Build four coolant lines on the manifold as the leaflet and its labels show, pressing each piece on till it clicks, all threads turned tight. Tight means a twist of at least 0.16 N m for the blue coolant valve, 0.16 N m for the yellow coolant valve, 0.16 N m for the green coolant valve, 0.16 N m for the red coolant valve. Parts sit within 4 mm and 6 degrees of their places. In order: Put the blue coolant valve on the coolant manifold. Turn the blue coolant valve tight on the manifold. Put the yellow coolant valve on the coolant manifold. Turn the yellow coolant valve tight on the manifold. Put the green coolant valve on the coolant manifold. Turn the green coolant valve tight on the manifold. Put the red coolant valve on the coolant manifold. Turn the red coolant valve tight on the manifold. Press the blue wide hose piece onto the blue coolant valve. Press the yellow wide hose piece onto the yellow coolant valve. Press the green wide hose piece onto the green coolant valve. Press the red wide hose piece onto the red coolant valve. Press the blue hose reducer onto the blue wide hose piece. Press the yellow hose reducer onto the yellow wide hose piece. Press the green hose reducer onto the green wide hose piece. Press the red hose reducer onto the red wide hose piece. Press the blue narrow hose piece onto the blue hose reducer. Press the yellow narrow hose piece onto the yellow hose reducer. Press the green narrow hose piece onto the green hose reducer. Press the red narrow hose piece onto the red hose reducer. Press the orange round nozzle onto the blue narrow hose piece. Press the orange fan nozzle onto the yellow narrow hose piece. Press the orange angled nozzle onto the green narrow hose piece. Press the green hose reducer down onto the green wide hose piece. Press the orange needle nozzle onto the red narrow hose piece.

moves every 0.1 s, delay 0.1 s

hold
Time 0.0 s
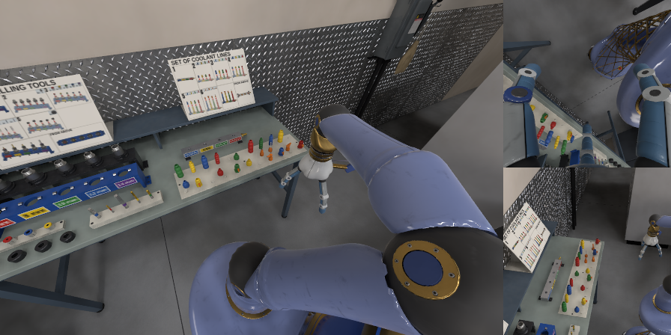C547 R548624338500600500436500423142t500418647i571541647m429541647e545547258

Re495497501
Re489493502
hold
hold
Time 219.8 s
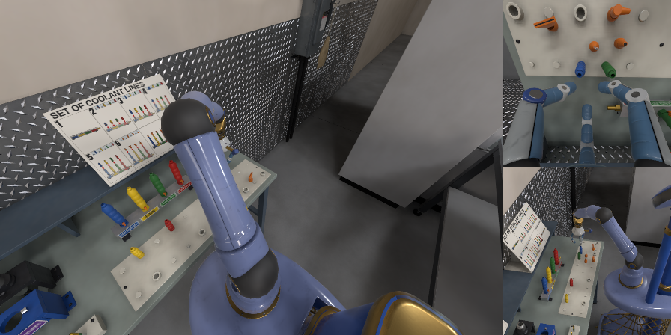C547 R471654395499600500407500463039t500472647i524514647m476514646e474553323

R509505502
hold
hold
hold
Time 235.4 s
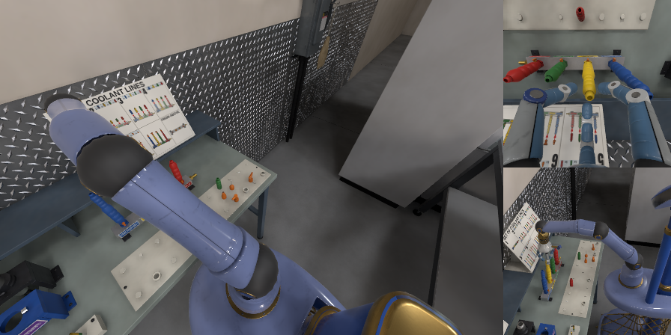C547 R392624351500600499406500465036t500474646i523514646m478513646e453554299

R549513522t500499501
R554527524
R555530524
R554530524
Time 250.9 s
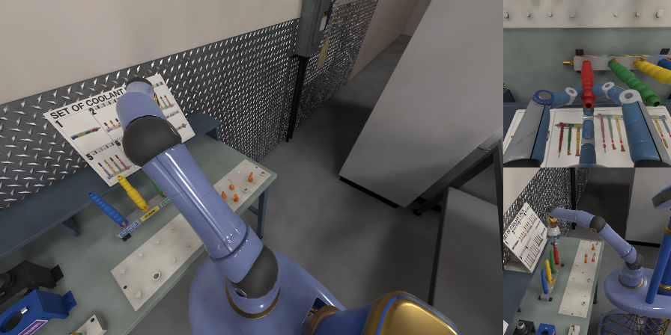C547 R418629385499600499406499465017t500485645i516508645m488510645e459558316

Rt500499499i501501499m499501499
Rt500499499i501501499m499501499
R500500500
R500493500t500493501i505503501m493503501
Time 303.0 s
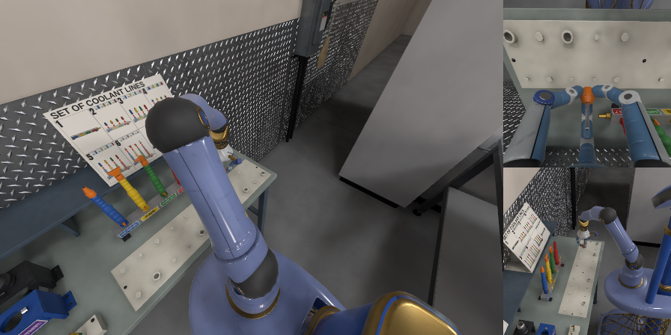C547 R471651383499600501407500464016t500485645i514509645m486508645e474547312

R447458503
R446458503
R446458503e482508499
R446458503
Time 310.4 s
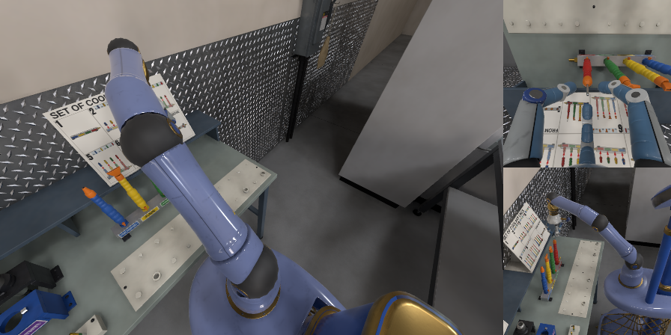C547 R423603382499600501407499464040t500472646i524514647m476514647e461555312

R552498476t500484500i514508500m486508500e533469465
R557504480t500483500i515509500m484509500
R559506484500500498500t500485500i513508500m486508500
R560507487
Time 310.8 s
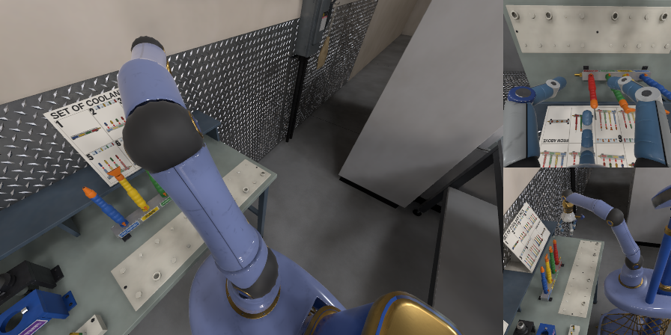C547 R444602373499600501407499464075t500454647i539523647m461523647e475542299

R557506489
R551506491
R541505494
R528503496
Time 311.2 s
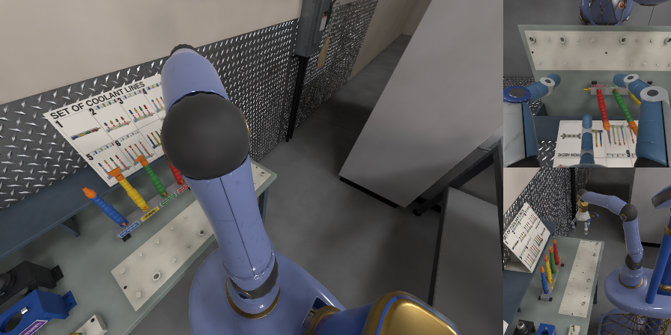C547 R466605369499600501407500464089t500447646i545526647m455526647e491536292

R516502498
hold
R501500500
hold
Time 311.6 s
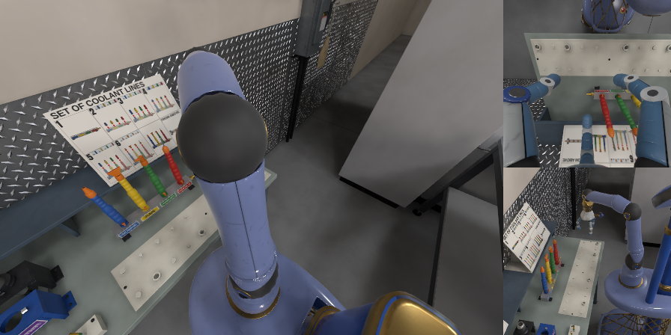C547 R472605368500600500407500464089t500447646i545526647m454527647e496535290

hold
hold
hold
hold
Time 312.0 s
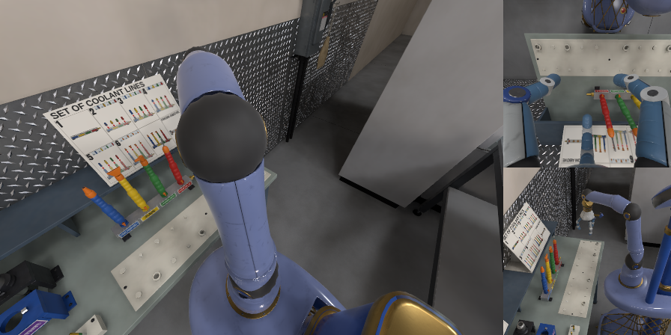C547 R472605368500600500407500464089t500447646i545526647m454527647e496535290

hold
hold
hold
hold
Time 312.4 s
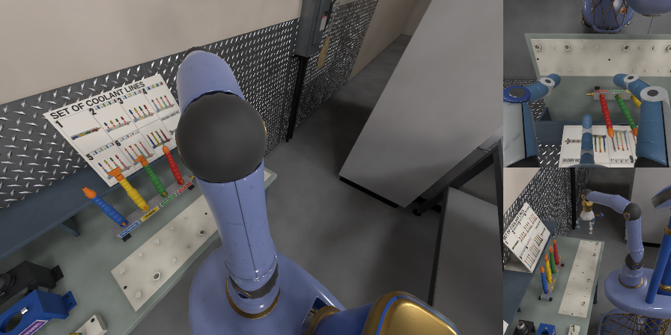C547 R472605368500600500407500464089t500447646i545526647m454527647e496535290

done
